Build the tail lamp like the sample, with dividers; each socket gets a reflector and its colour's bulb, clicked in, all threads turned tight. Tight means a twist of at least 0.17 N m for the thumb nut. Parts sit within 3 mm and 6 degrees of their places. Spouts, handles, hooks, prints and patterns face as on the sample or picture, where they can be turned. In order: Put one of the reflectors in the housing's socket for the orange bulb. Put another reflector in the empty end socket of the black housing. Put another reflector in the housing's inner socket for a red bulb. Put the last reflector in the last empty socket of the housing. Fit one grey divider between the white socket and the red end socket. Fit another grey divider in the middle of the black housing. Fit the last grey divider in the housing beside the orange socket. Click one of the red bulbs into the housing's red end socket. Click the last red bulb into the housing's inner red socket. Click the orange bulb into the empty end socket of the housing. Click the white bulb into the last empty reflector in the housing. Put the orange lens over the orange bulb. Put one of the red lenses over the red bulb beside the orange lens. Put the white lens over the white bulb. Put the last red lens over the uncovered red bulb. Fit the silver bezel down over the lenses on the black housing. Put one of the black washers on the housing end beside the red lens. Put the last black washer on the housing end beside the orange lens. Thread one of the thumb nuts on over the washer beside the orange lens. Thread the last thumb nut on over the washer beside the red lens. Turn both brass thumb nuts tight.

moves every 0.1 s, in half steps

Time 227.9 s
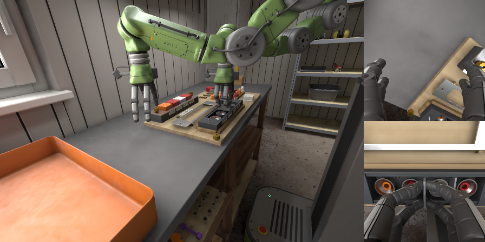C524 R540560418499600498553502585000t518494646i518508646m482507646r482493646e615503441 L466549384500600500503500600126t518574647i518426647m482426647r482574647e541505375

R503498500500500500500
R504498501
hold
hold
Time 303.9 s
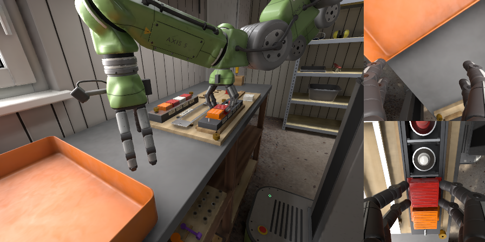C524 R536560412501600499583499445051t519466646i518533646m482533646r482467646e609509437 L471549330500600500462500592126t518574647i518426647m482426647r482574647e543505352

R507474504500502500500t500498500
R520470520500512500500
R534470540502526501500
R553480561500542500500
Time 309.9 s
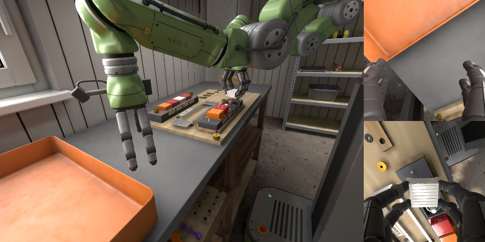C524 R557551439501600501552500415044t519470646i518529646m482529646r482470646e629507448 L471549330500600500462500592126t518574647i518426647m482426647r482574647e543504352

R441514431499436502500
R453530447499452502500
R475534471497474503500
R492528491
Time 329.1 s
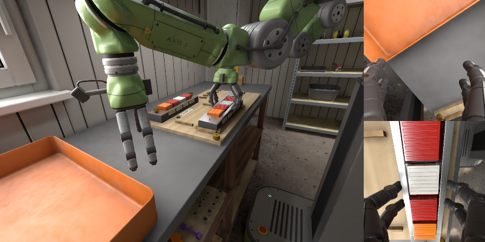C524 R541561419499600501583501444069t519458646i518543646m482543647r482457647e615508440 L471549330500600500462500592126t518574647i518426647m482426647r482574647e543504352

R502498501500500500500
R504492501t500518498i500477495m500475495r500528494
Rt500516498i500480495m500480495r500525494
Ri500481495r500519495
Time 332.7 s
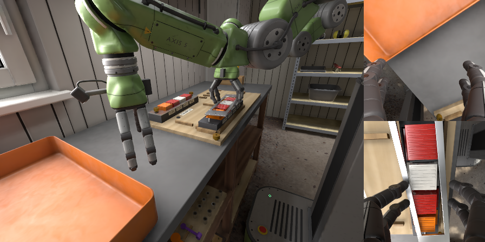C524 R541556419498600501583502444069t519466647i518550647m482551646r482465647e616507440 L471549330500600500462500592126t518574647i518426647m482426647r482574647e543504352

R504500501
hold
Rr500501500
hold
R503498500t500499500m500501500r500499500
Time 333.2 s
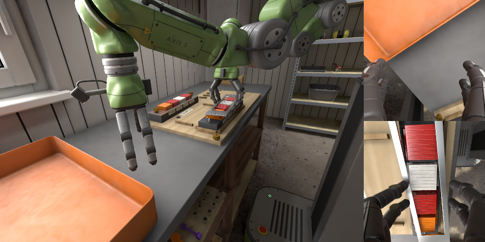C524 R542556419499600501583502444069t519466647i518550647m482551646r482465647e616507440 L471549330500600500462500592126t518574647i518426647m482426647r482574647e543504352

Rt500498500i500502500m500502500r500498500
R504496501t500497500i500503500m500503500r500497500
R506498502498494499500t500497500i500504500m500503500r500497500
R506498502500486497500t500492500i500506500m500506500r500493500
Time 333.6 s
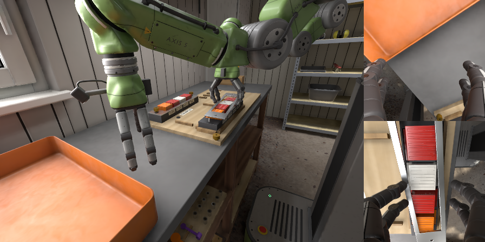C524 R542556419499600500585501447074t519463647i518553647m482554646r482462647e616507441 L471549330500600500462500592126t518574647i518426647m482426647r482574647e543504352

R506500502500484497500t500483500i500508500m500508500r500487500
R506502502498486499500t500482499i500505500m500505500r500488500
R506502502500490500500i500501500m500501500r500492500
R504498501500496500500t500499500i500497500m500497500
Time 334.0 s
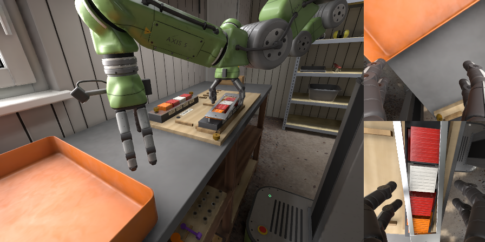C524 R543556419500600500589500455098t519445646i518559647m482559647r482450647e616506441 L471549330500600500462500592126t518574647i518426647m482426647r482574647e543504352

Rt500503500i500496500m500496500
Rt500504501i500495500m500495500
Rt500502500i500495500m500495500
Ri500495500m500495500
Rm500496500
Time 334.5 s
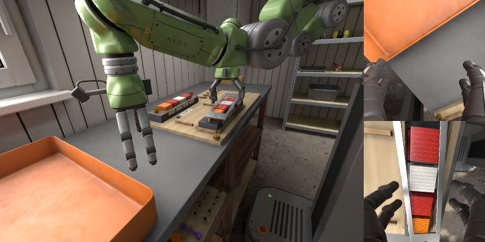C524 R543556419501600500589499455087t519449647i518552647m482553646r482449647e616506441 L471549330500600500462500592126t518574647i518426647m482426647r482574647e543504352

R502500501
R502504501500500503500
R502508501503500505500
R503508500503500505500
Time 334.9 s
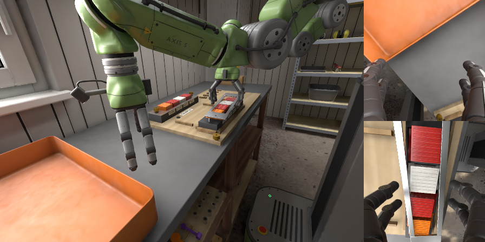C524 R542557419498600501589502455086t519449646i518551647m482551646r482449647e616507441 L471549330500600500462500592126t518574647i518426647m482426647r482574647e543504352

R503508500503500505500
hold
hold
hold
Rt500504500i500494500m500494500r500505500
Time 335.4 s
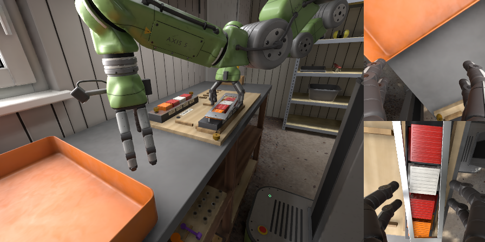C524 R542558419497600502589504455085t519449646i518551647m482551646r482449647e618508441 L471549330500600500462500592126t518574647i518426647m482426647r482574647e543504352

Rt500510500i500489500m500489500r500511500
Rt500510500
Rt500507500i500495500m500495500r500505500
Rt500497500i500496500m500496500r500503500
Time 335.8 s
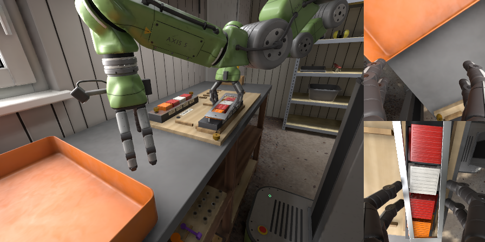C524 R542558419497600502589504455072t519456647i518544647m482544647r482456647e618508441 L471549330500600500462500592126t518574647i518426647m482426647r482574647e543504352

Rt500501500i500489499m500489499r500510499
Rt500507500i500482498m500482498r500517498
Rt500510500r500518498
Rt500510499r500519497
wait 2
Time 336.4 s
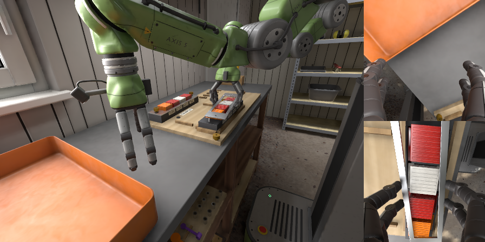C524 R542558419497600502589504455070t519456647i518542646m482542646r482456647e618508441 L471549330500600500462500592126t518574647i518426647m482426647r482574647e543504352

R503496500r500519498
R503494500500502500500
R500492500498508499500
R496492499497512497500
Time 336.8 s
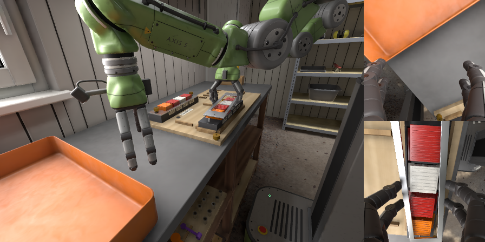C524 R542557419498600502587503451070t519456646i518542646m482542646r482456647e617507441 L471549330500600500462500592126t518574647i518426647m482426647r482574647e543504352

R494494498495516496500
R494496498495516496500
R497496500
hold
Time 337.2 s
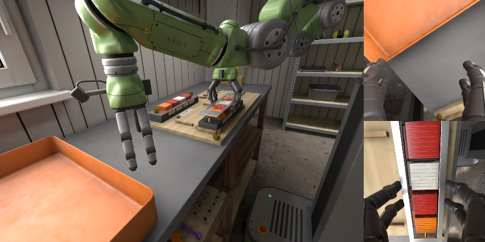C524 R540557419500600500583500444070t519456646i518542646m482542646r482456647e614506440 L471549330500600500462500592126t518574647i518426647m482426647r482574647e543504352

hold
hold
R504500501503502500500
R506504500
R506508500
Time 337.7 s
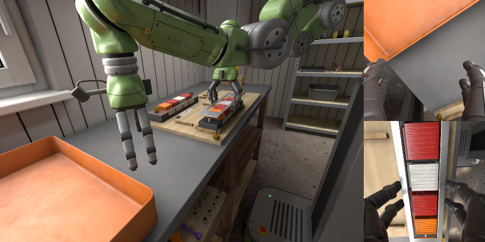C524 R541557419500600501583500444070t519456646i518542646m482542646r482456647e614506440 L471549330500600500462500592126t518574647i518426647m482426647r482574647e543504352

R503508500
R503508500
R503508500
hold
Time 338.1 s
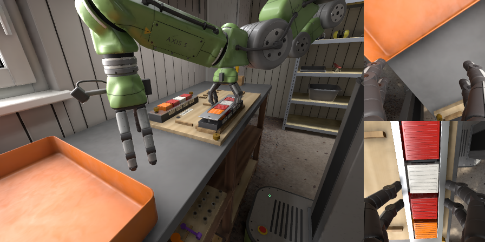C524 R541560419500600501583500444070t519456646i518542646m482542646r482456647e614507440 L471549330500600500462500592126t518574647i518426647m482426647r482574647e543504352

hold
hold
R504500501
R503504503
R502508501
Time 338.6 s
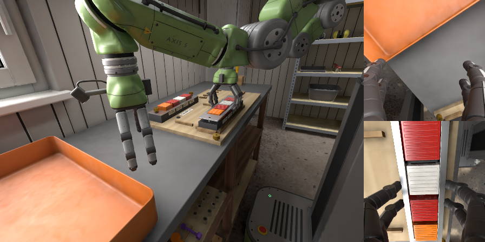C524 R541561419500600501583500444070t519456646i518542646m482542646r482456647e615508440 L471549330500600500462500592126t518574647i518426647m482426647r482574647e543504352

R503510500
R503510500
R504508501
R504506501
